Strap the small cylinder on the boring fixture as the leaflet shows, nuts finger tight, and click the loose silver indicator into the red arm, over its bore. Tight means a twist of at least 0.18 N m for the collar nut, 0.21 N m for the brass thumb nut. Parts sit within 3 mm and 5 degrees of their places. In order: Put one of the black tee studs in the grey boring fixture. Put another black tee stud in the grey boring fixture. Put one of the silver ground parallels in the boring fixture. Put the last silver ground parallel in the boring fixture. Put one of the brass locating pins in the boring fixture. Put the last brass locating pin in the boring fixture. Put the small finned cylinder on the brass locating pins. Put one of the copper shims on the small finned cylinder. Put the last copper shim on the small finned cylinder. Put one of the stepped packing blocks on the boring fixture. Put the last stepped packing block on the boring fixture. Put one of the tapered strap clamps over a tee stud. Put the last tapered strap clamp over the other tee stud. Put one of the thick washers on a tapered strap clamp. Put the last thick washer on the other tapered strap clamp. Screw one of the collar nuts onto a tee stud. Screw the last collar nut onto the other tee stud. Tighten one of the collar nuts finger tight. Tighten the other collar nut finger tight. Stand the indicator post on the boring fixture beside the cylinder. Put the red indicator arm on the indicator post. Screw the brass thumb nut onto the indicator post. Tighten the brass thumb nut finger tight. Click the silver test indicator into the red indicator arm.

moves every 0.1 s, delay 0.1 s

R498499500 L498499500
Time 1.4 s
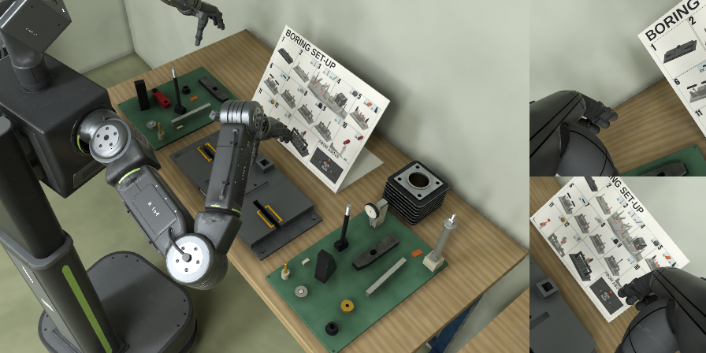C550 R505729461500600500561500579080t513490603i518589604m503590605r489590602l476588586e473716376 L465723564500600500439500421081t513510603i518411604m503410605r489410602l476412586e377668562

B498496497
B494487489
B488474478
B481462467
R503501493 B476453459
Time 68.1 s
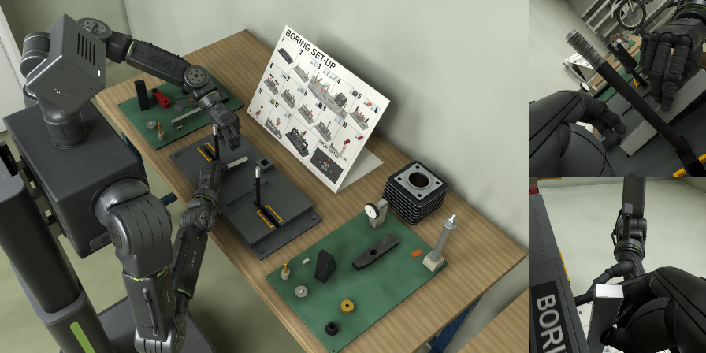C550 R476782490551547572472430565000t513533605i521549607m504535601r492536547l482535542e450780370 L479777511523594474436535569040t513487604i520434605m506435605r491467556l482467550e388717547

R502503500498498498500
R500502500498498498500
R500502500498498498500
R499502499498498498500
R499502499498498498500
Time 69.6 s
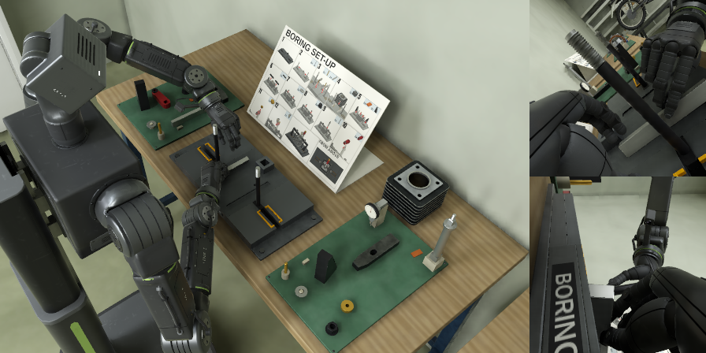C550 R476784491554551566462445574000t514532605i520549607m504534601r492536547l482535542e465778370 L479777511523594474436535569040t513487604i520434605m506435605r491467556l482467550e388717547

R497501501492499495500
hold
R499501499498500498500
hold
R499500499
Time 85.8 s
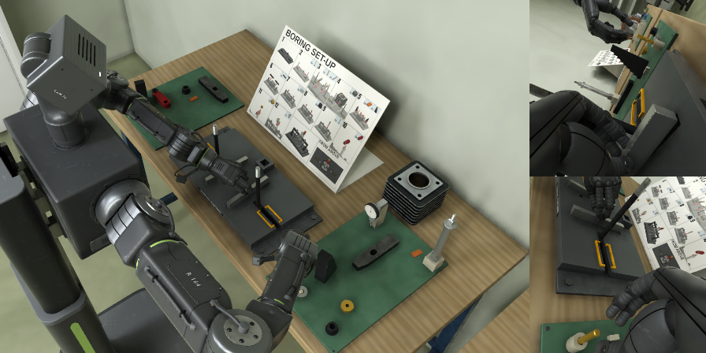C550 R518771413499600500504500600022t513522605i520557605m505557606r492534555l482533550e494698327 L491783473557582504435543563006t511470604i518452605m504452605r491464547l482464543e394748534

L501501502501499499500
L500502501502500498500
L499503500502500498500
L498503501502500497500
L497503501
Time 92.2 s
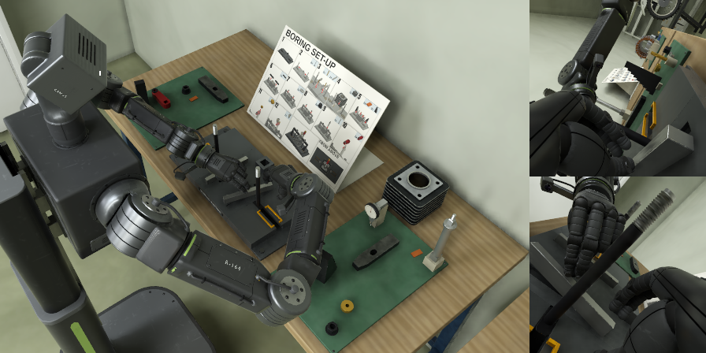C550 R511779472481594529449466579040t513513605i520566605m506566606r492534555l482533550e513742372 L490779472565576491444555563008t512472605i517452605m505452605r491465551l481465546e390748535

L499491499494493499500
L498495500491489498500t500499500i501500500r500500501l501500501
L498498500489487497500t498499500i502499500m500499500r500500502l500500501
L498501501488486496500l501502503
L499502501488485496500r500500502
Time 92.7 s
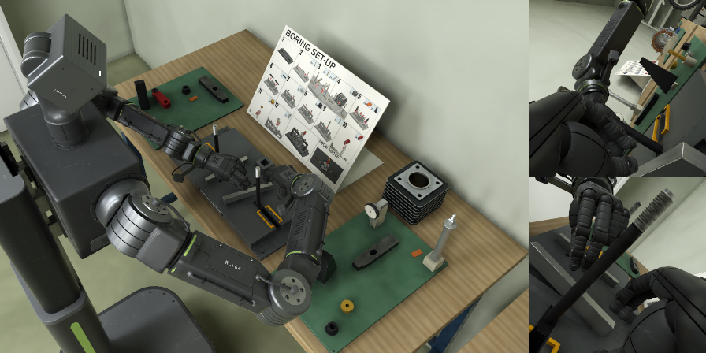C550 R511779472481594529449466579040t513513605i520566605m506566606r492534555l482533550e513742372 L490777472567574491439562549008t513472605i519451605m505451605r491466554l481466547e384756529

L499502501489486496500t500499500l501501502
L498502501491487496500r500500501
L498502501494491497500l500500501
hold
hold
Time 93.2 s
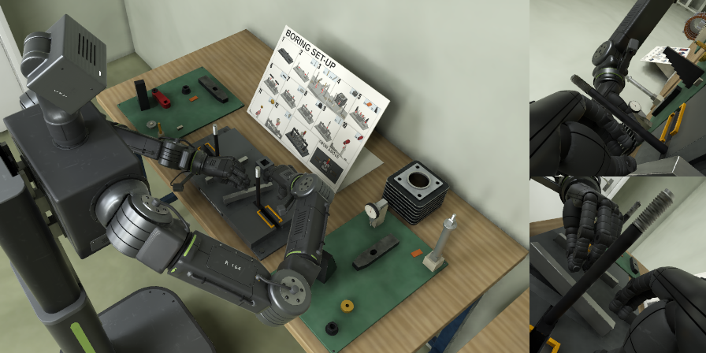C550 R511779472481594529449466579040t513513605i520566605m506566606r492534555l482533550e513742372 L490778473571570493435569532007t513471605i519451605m505451605r491466555l482467550e377766517

L499500500500499499500
hold
hold
L499494499
L499490499499499500500
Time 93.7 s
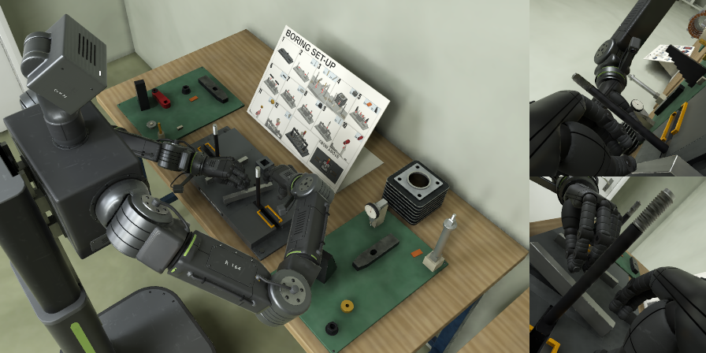C550 R511779472481594529449466579040t513513605i520566605m506566606r492534555l482533550e513742372 L490778473572569494436570531007t513471605i519451605m505451605r491466555l482467550e377767516

L499489500497496500500
L499492501494493499500
L498495501491490498500
L498499501489487497500
L498500501488486497500
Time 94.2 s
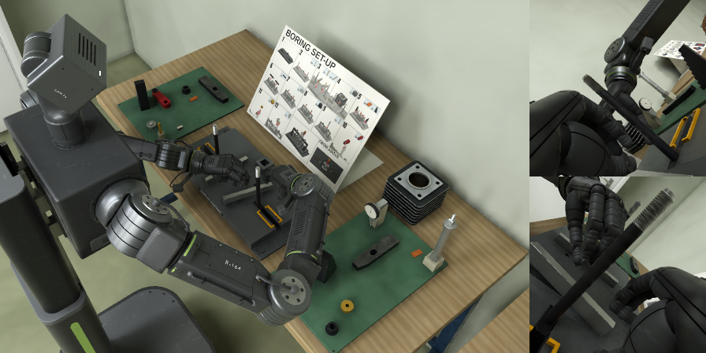C550 R511779472481594529449466579040t513513605i520566605m506566606r492534555l482533550e513742372 L490775473574567495434573517007t513471605i519451605m505451605r491466555l482467550e374771510

L498502501489485496500
L498502501490486496500
L498502501491488496500
L498502501494491497500
L498501501
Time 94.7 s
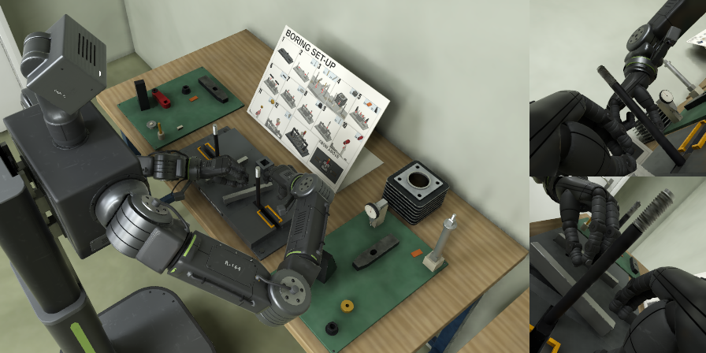C550 R511779472481594529449466579040t513513605i520566605m506566606r492534555l482533550e513742372 L490775474577564498436577499007t513471605i519451605m505451605r491466555l482467550e369778492

hold
hold
L499499500500500499500
hold
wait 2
Lt500496500i500502500m500503500
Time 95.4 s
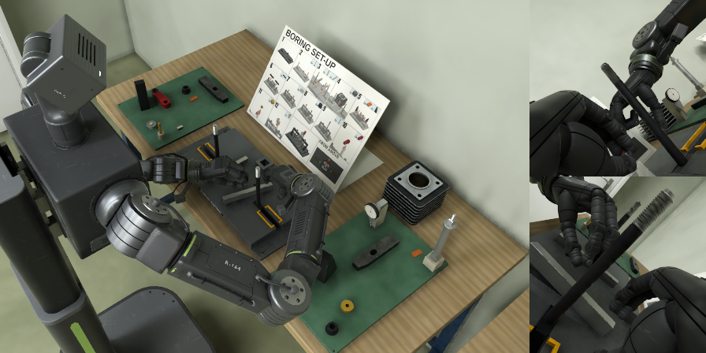C550 R511779472481594529449466579040t513513605i520566605m506566606r492534555l482533550e513742372 L489776474578563499437578497006t513470605i519451605m505451605r491466555l482467550e369778489

L498499501497497500500t500494500i500505500m500505500
L497499501494494500500t500494500m500505500
L497499501491491499500t500495500i500505500m500505500
L496499501490490498500t500495498i500502499m500502499e495504464
L496499501490489498500t501486495i499506498m500506497r500500499l501500499e495503459
L496499502490489497500t502480491i498509496m499509495r500500497l501500498
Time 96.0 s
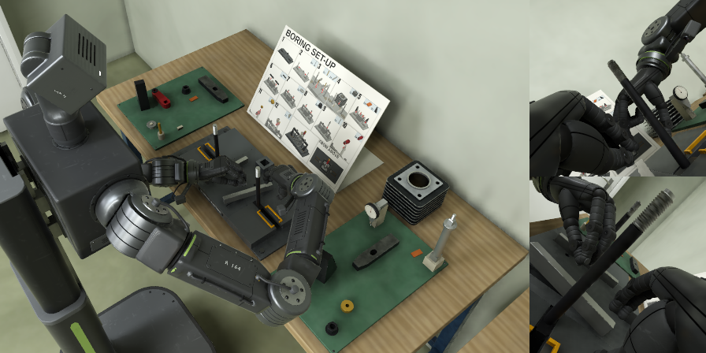C550 R511779472481594529449466579040t513513605i520566605m506566606r492534555l482533550e513742372 L489775474579562500439578484000t513464605i520456605m505457605r491466555l482467550e367780479

L497499501490489496500t501486495i498507498m499507497
L497499501490489496500t500497499i499502499m500502499l501500498
L496499501491490495500r500500498l500500498
L496499501491490495500r500500498l500500498
L496501501i500502499m499502499r500499498l500499499
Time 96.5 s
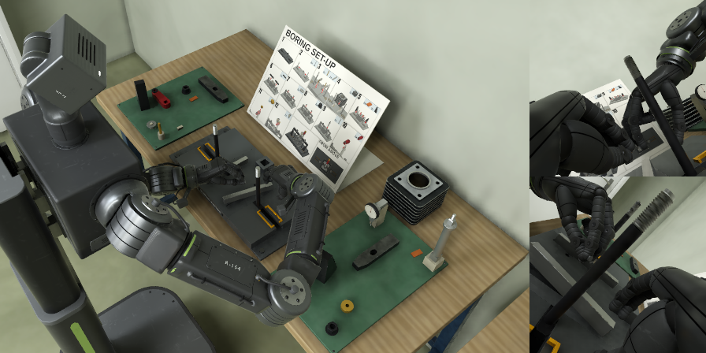C550 R511779472481594529449466579040t513513605i520566605m506566606r492534555l482533550e513742372 L488775475582557504447577465000t513463605i520456605m506457605r492466551l482467546e366779460

L498502501t500496498r500499499
L499502501
L500501502
L501501502500499499500
L501501502
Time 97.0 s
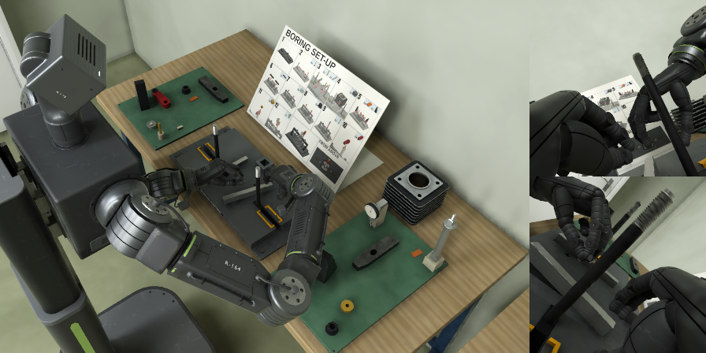C550 R511779472481594529449466579040t513513605i520566605m506566606r492534555l482533550e513742372 L488776475583556505450577460000t513463604i520456605m504458605r492465551l482466546e367778454

L500501501501500498500t500495499i499503499m501502499
L499502500502500497500
L497502499
L497503499502500498500
L497502500502500499500t500496498m499502499
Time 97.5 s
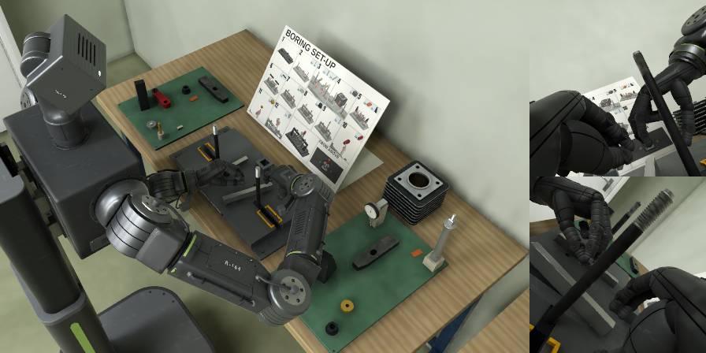C550 R511779472481594529449466579040t513513605i520566605m506566606r492534555l482533550e513742372 L488776475584554506452579462000t513463605i520456605m506457605r492465551l482466546e367777451

L498500501503500500500
L499500500505500502500e499502508
L499499499507500504500
L501499497509500506500
L501500495510500507500
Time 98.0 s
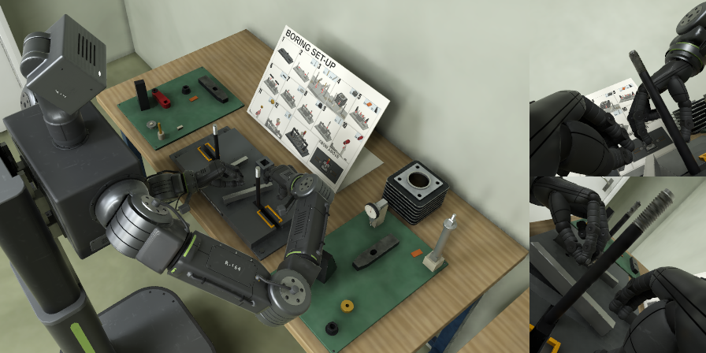C550 R511779472481594529449466579040t513513605i520566605m506566606r492534555l482533550e513742372 L488777475583555509451580466000t513463604i520456605m505458605r492465551l482466546e366778454

L503500494511500508500
L503501493510500508500
L501500495508500506500
L500500497
hold
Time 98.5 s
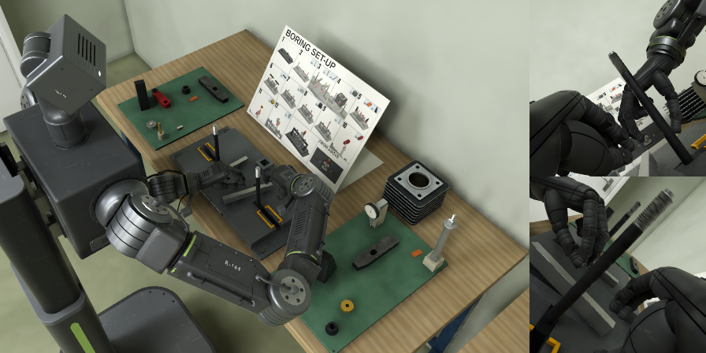C550 R511779472481594529449466579040t513513605i520566605m506566606r492534555l482533550e513742372 L489777473577561517443579476000t513463604i520456605m505458605r492465551l482466546e368779458

hold
hold
L499494500
L498490501498500499500
L497489503492500497500
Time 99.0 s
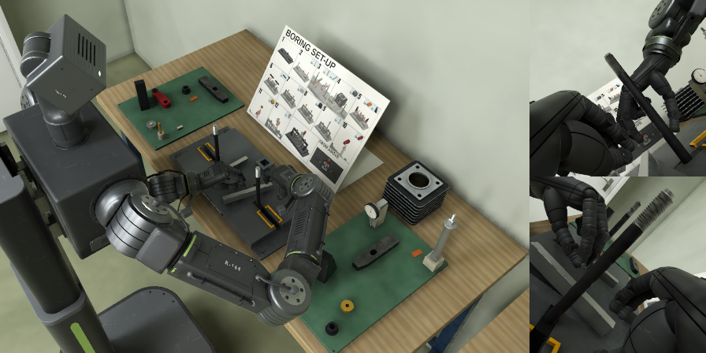C550 R511779472481594529449466579040t513513605i520566605m506566606r492534555l482533550e513742372 L489776473577562517442578477000t513463604i520456605m505458605r492465551l482466546e368779459

L495492505486500494500
L494495506483500492500
L494497505483500492500t500495499
L496498504488500494500
hold
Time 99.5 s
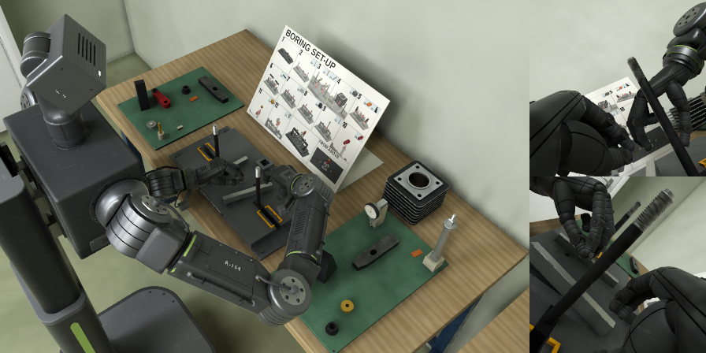C550 R511779472481594529449466579040t513513605i520566605m506566606r492534555l482533550e513742372 L488774474582557506449577462000t513463604i520456605m505458605r492465551l482466546e366779457

hold
L498500501499499499500
hold
Lt501496498
L499499500
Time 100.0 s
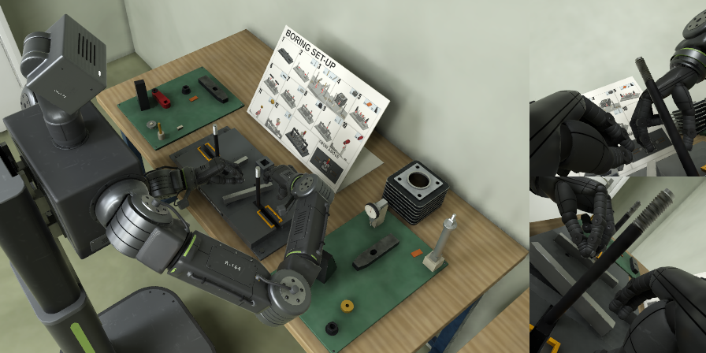C550 R511779472481594529449466579040t513513605i520566605m506566606r492534555l482533550e513742372 L488774475583556505450577460000t513463604i520456605m505458605r492465551l482466546e366778456

hold
Le500503516
Le499505531
Le499505546
L499499500e502504558
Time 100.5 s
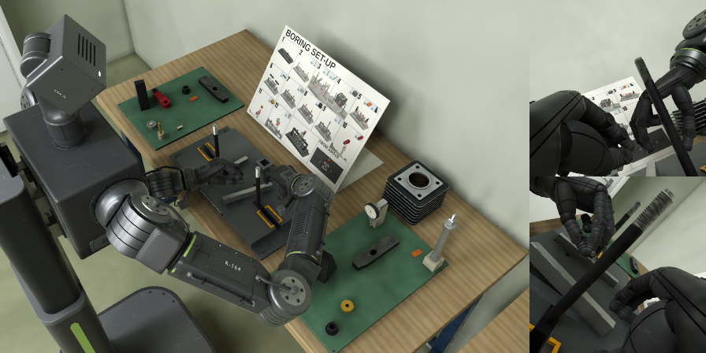C550 R511779472481594529449466579040t513513605i520566605m506566606r492534555l482533550e513742372 L488774475583556505450577460000t513463604i520456605m505458605r492465551l482466546e366779462

Le506501568
Le511498575
Le517493579
L498498502e519489571
L498495502499500500500e516491549
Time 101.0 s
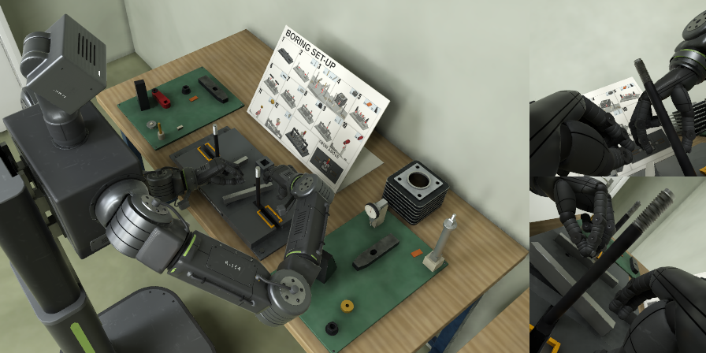C550 R511779472481594529449466579040t513513605i520566605m506566606r492534555l482533550e513742372 L488773475583556505451577460000t513463604i520456605m505458605r492465551l482466546e370778489

L497492502497498500500t500496499e510495523
L497493501494494500500e505501500
L497496501491491499500
L497499501489488498500
L496501502488487497500
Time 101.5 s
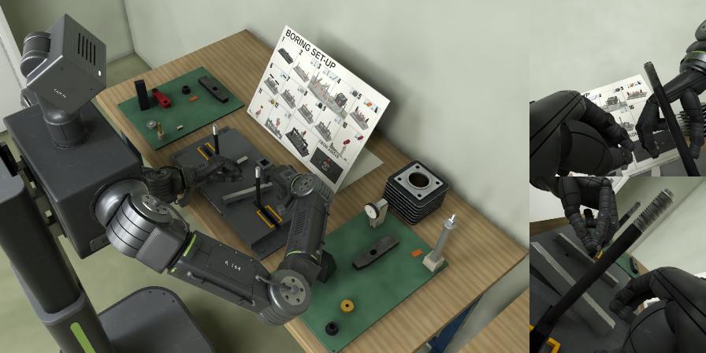C550 R511779472481594529449466579040t513513605i520566605m506566606r492534555l482533550e513742372 L487772475583556507455574450000t513463604i520456605m505458605r492465551l482466546e372778491

L496502501488487496500
L496502501488487495500
L497501501490488495500
L497501501491490495500
hold
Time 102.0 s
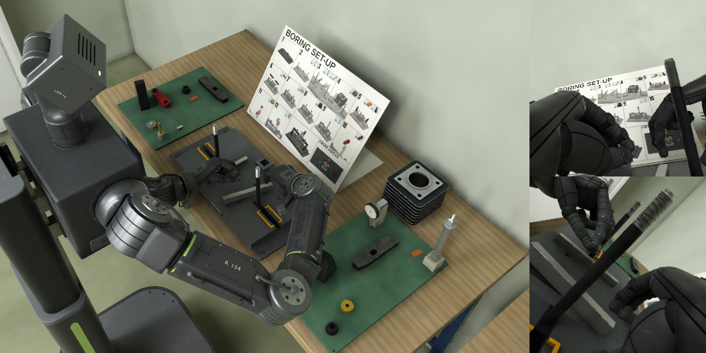C550 R511779472481594529449466579040t513513605i520566605m506566606r492534555l482533550e513742372 L486772476584552513468568433000t513463604i520456605m505458605r492465551l482466546e372780481

L498500501497496498500
hold
hold
hold
L499496500499499500500
L498493500498498500500
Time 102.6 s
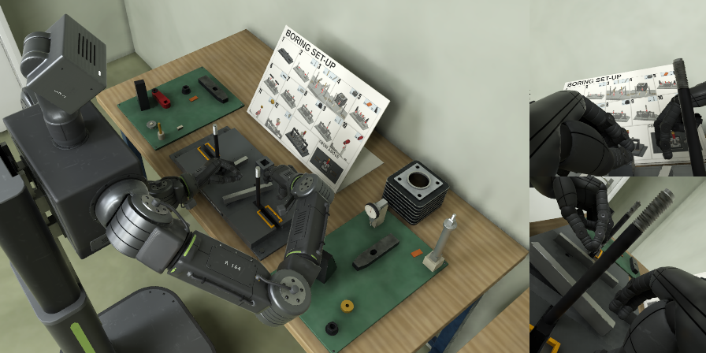C550 R511779472481594529449466579040t513513605i520566605m506566606r492534555l482533550e513742372 L486772476585551514472566430000t513463604i520456605m505458605r492465551l482466546e372781479

L497493501494494499500
L497496501491491499500
L496499501489488498500
L496501501488488497500
L496501501488487496500
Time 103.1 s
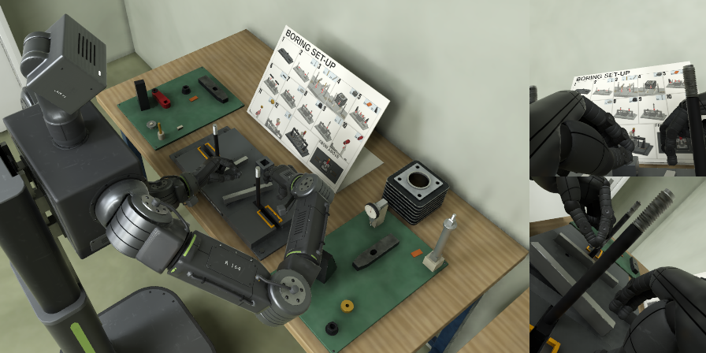C550 R511779472481594529449466579040t513513605i520566605m506566606r492534555l482533550e513742372 L485771477584552518480560422000t513463604i520456605m505458605r492465551l482466546e374781472

L496501501489487496500e507500479
L496501501490488496500
L496501501491489496500
hold
hold
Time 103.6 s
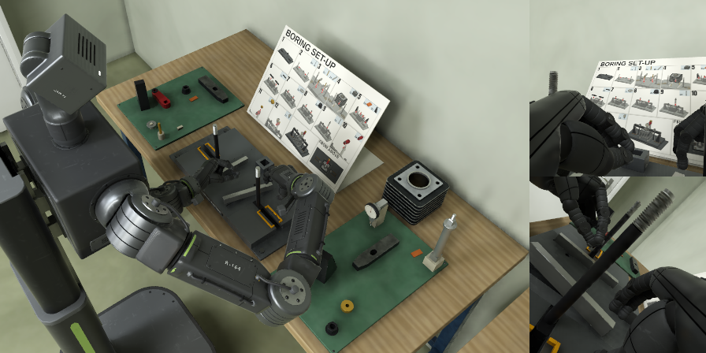C550 R511779472481594529449466579040t513513605i520566605m506566606r492534555l482533550e513742372 L484771477583550524496549413000t513463604i520456605m505458605r492465551l482466546e376781465

L499500500498498499500
hold
hold
hold
L498497501499498500500
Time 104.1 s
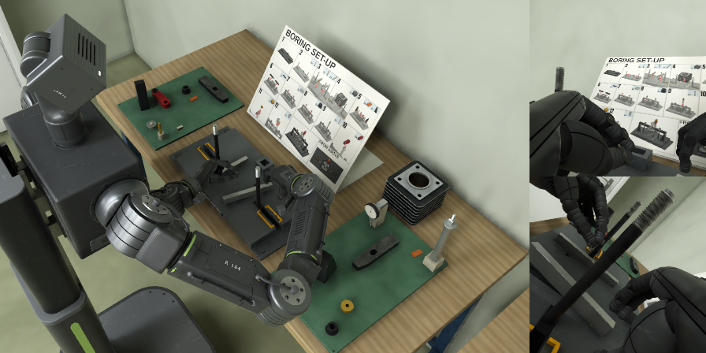C550 R511779472481594529449466579040t513513605i520566605m506566606r492534555l482533550e513742372 L484772477583549525499547411000t513463604i520456605m505458605r492465551l482466546e376781464

L497494501497497499500
L497495501494494499500
L496497501491491498500
L496499501489489497500e512499487
L496500501489487497500e514500494
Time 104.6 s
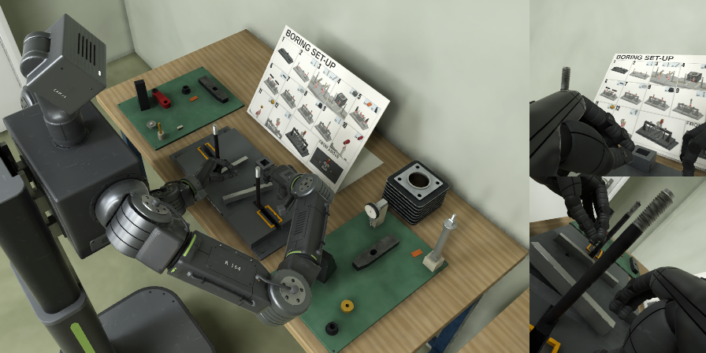C550 R511779472481594529449466579040t513513605i520566605m506566606r492534555l482533550e513742372 L483770478582550528507539408000t513463604i520456605m505458605r492465551l482466546e378780459

L496501501489487497500e517501500
L496501501489487496500e516501500
L496501501489488496500e513499493
L496500501491490496500e508498486
L496500500493493498500
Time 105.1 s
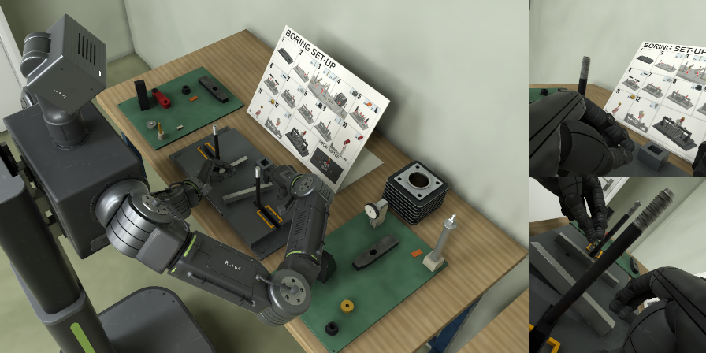C550 R511779472481594529449466579040t513513605i520566605m506566606r492534555l482533550e513742372 L482771478580550534525524406000t513463604i520456605m505458605r492465551l482466546e383780458

L497500500
hold
hold
hold
L499500500500499499500
L498500500499498499500
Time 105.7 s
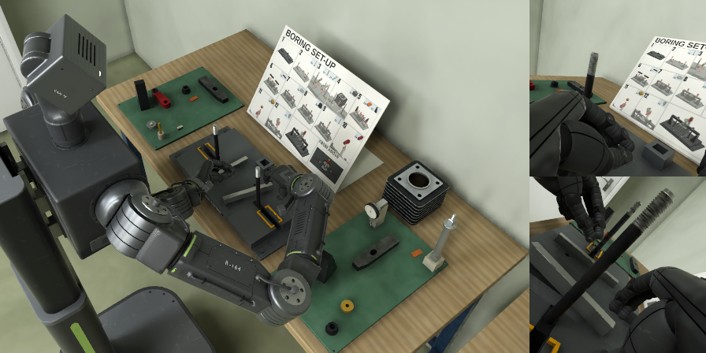C550 R511779472481594529449466579040t513513605i520566605m506566606r492534555l482533550e513742372 L482771478579551534527522406000t513463604i520456605m505458605r492465551l482466546e384780455

L498500500498497499500e502498491
hold
hold
hold
hold
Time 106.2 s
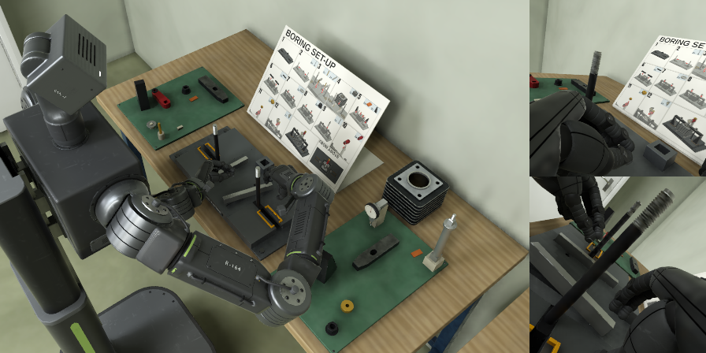C550 R511779472481594529449466579040t513513605i520566605m506566606r492534555l482533550e513742372 L482771478578551536530520407000t513463604i520456605m505458605r492465551l482466546e384780453

L499498501500504503500e499501506
L499497502500510507500t500501500i500498500m501497500r500500501l500500501e497503515
L499495503502519513500t500510501i501491501m501490501r500500502l500501502e494505526
L498493503504526519500t500516500i500486500m501485500l500501503e491505525
L499491503507532523500t500515500m500487500r500500502e488502515
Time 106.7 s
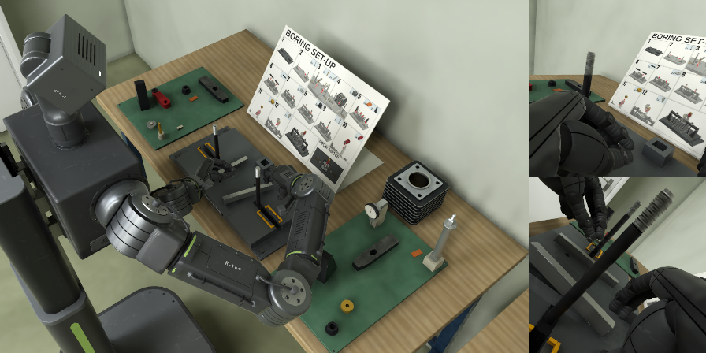C550 R511779472481594529449466579040t513513605i520566605m506566606r492534555l482533550e513742372 L482771479577559525513523404009t513470605i520449606m506449605r492465552l482467548e383781459

L499490503510535524500e490501511
L499491503513536523500i500497500r500500502l500500501
L499490503516537522500
L499491503520537520500
L499491502522537518500r500501501
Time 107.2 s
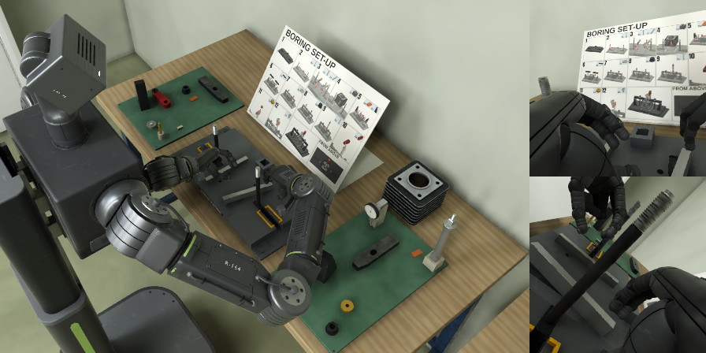C550 R511779472481594529449465579040t513513605i520566605m506566606r492534555l482533550e513742372 L482768479563578504465533412025t513480604i520442605m505442605r492465554l482467550e381781468

L499491501525537515500
L499492501525537512500e503495553
L501495500523538511500e505492555
L504497499519540511500
L507500497516541512500e517479570
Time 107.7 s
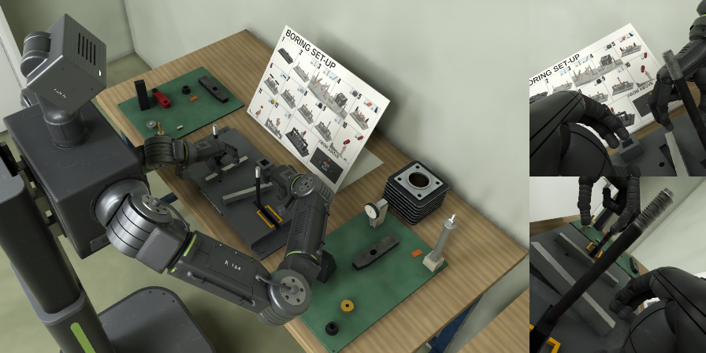C550 R511779472481594529449466579040t513513605i520566605m506566606r492534555l482533550e513742372 L482766479548588503423544453026t513480604i520442605m505441605r492466555l482467550e383780489

L508502496514542513500e523472572
L509504495514542513500e526468567
L509504495515542513500e527466559
L509504494516542511500
L509504494517542509500
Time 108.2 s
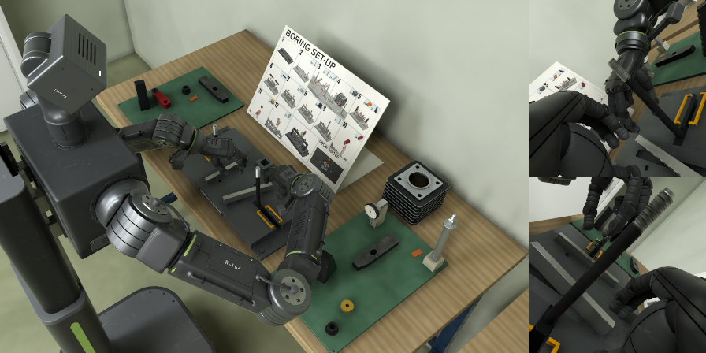C550 R511779472481594529449466579040t513513605i520566605m506566606r492534555l482533550e513742372 L485767477533594500406533511026t513480604i520442605m505441605r492466555l482467550e392769513

L509505494517542506500
L509505494518542504500
L508505494518542501500
L508505494518542499500
L507506495517541496500
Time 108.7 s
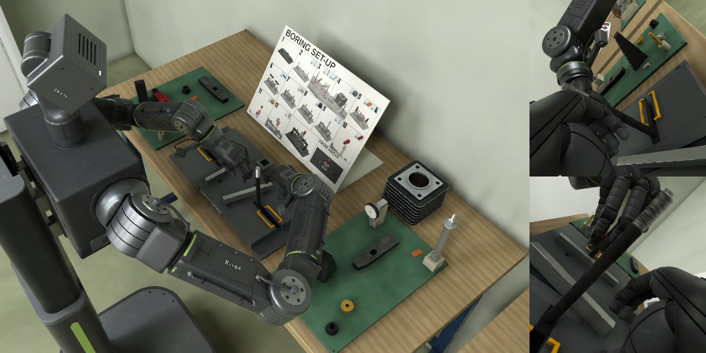C550 R511779472481594529449466579040t513513605i520566605m506566606r492534555l482533550e513742372 L489770474528596508430515570026t513480604i520442605m505441605r492466555l482467550e402757525

L507508495516539495500
L505513496512529496500
L502517498507518497500
L500514499
L499509500
